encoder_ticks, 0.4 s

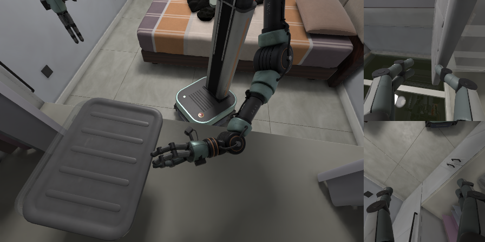R joints 57 0 58 0 -116 -90, 657 -237 314, 0 0 -100, 0 100 0, 126, tips 0 -75 146, 12 74 147, -12 74 147. L joints 11 38 57 -22 44 58, 646 484 271, 94 -30 14, 13 -4 -99, 42, tips 0 30 146, 12 -29 147, -12 -28 147. Torso joints 694. Camera 659 647 731, -27 -43 -86, -82 57 -3
2701,2048,2711,2047,733,1024,126,0,-75,146,12,74,147,-12,74,147,2174,2476,2699,1798,2547,2707,42,0,30,146,12,-29,147,-12,-28,147,694

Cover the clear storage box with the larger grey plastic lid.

2701,2048,2709,2047,734,1024,126,0,-75,146,12,74,147,-12,74,147,2211,2439,2671,1757,2542,2704,42,0,30,146,12,-30,147,-12,-29,147,694
